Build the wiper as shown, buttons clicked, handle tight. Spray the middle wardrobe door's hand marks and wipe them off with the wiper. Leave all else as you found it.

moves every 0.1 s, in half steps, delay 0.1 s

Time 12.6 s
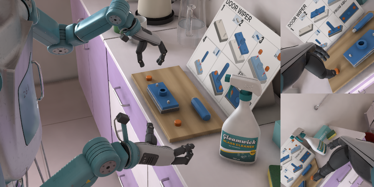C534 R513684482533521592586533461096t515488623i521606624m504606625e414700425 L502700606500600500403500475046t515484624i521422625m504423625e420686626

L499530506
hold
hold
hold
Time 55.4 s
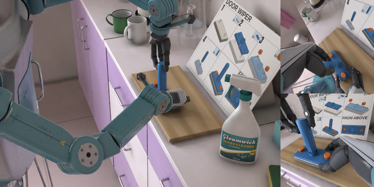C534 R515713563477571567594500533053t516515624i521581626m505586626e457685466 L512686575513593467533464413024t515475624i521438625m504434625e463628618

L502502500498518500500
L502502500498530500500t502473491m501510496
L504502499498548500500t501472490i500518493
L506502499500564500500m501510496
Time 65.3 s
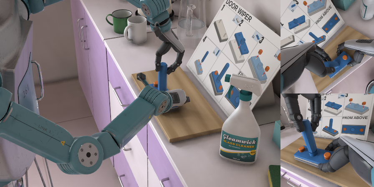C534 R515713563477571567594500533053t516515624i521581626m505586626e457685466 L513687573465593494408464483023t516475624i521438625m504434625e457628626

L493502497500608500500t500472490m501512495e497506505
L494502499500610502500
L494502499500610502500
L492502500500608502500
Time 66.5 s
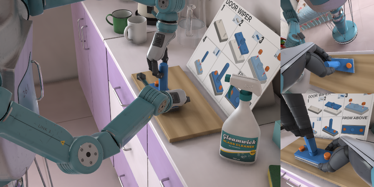C534 R515713563477571567595500532053t517516624i521581626m504586626e457684466 L510688574523594527559465573023t516475624i521439625m504434625e462633620

L502502508502610500500e511492484
L503502507502610500500e508492486
L505502507502606500500e504494491
L505502505502588498500e503494495
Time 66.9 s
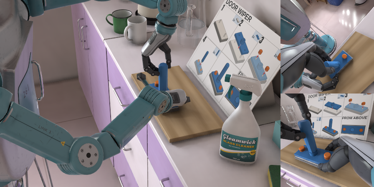C534 R515713563477571567595500532053t516515624i521581626m504586626e457685466 L511688575536593502593464507023t516475624i521439625m504434625e464632616

L505502503502566498500
L502502502502538498500
hold
hold
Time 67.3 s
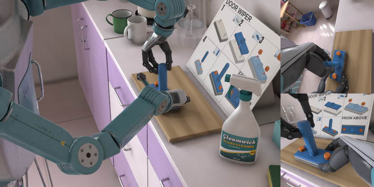C534 R515713563477571567595500532053t516515624i521581625m504586626e457685466 L511688575532593485585464461023t516475624i521439625m504434625e464632616

hold
Lt500486496i499509497m501506497
L502502498500496500500t500499500i500501500m500501500
L502502498500492500500t500501500i500499500m500499500
L500500498500484498500t500501500i500498500m500498500
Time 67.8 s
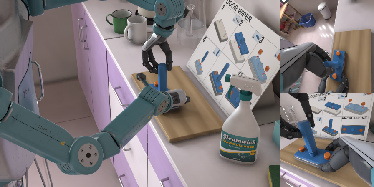C534 R515713563477571567595500532053t516515624i521581626m504586626e457685466 L511688575532593485585465461025t516476624i521438625m504434625e464632616

L497500496500468498500t500501500i500498500m500497500
L497502496500448500500t500502500i500498500m500497500
L499502494500422500500t500506500i500490500m500493500
L498500490500400500500t500504500i500488499m500495500e497502505
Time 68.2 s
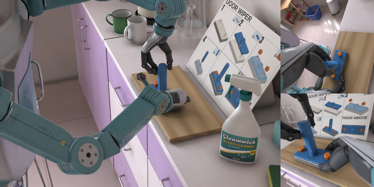C534 R515713563477571567595500533053t516516624i521581626m504586626e457685466 L511688575535593493592464482030t516478624i521435626m504431625e464632616

L500500492500390500500t500501500e494498509
L500500492500388498500i500497500e491500516
L502500491500388500500i500501501e486502521
L505500493498388500500e486500521
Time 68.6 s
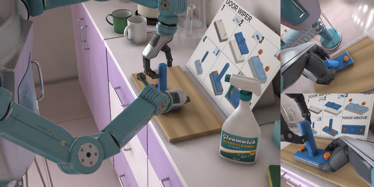C534 R515713563477571567595500533053t516515624i521581626m504586626e457685466 L511688574530593520578463551041t516481624i521424625m504426625e463633618

L507500493498388500500i500502500
L505500495500388500500
L507500497500388500500
L510500498500388500500e482488524
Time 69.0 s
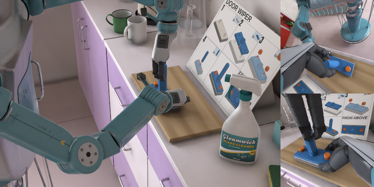C534 R515713563477571567595500533053t516515624i521581626m504586626e457684466 L511688573505593536514463592039t516480624i521426625m504426625e460633622

L508500500500388500500e485484519
L509500502500388498500e487486517
L509500502498388498500e490488512
L507500505498388500500e493490507
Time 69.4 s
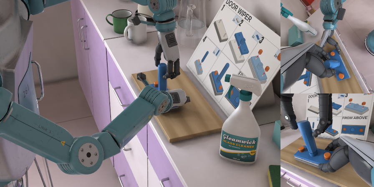C534 R515713563477571567595500533053t516515624i521581626m504586626e457685466 L512688573477593529441463572039t516480624i521426625m504426625e457630626

L507498507500388500500
L505500507500388500500
L503502507500388498500e503490495
L502502508500386498500e506486491
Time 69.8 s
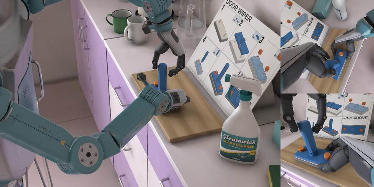C534 R515713563477571567595500533053t516515624i521581626m504586626e457685466 L513688573463593502407463505039t516480624i521426625m504426625e457629626

L500500508500386500500
L498500509500388500500
L497500507500388500500
L495500505500388500500e516500479
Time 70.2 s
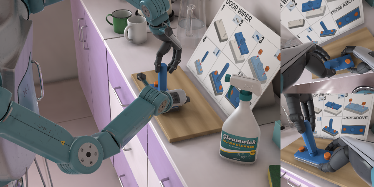C534 R515713563477571567595500533053t516515624i521581626m504586626e457684466 L513688574475593474434464434039t516480624i521426625m504426625e459627624

L495500505500388500500
L493500503500392500500
L494500501500408500500e513504481
L496500501500432500500
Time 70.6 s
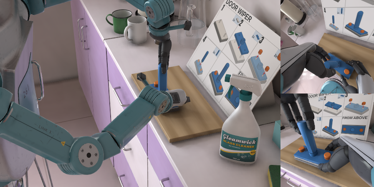C534 R515713563477571567595500533053t516515624i521581626m504586626e457685466 L512688575502593463504463407039t516480624i521426625m504426625e462628620

L498500500500462500500
hold
hold
hold
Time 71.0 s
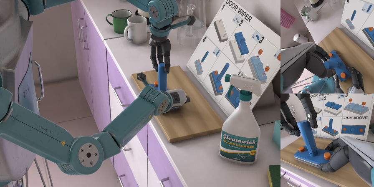C534 R515713563477571567595500533053t516515624i521581626m504586626e457685466 L512688575513593466534463413039t516480624i521426625m504426625e463629618

Lt500495500i500505500m500505500
hold
Li500505500m500505500
Lt499501500i500505500m500505500
Li500505500m500505500
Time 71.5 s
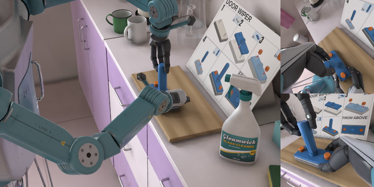C534 R515713563477571567594500533053t516515624i521581626m504586626e457685466 L512688575513593466533463413031t516477624i521431625m504431625e463629618

Li500505500m500505500
Li500505500m500500499
Li500505500
Lt500493499i499503499m500503499
Lt501483497i499509497m500507499
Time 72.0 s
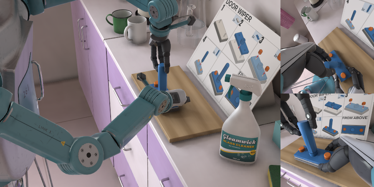C534 R515713563477571567595500533053t516515624i521581626m504586626e457685466 L512688575513593466533464413029t515479624i522437626m504433625e463629618

Lt501485497i499508497
Lt501484496i500510496m501507498
L500502500500502500500t502481495i499512496m501508497
L500502500500506500500t502480495i499512496m501509497
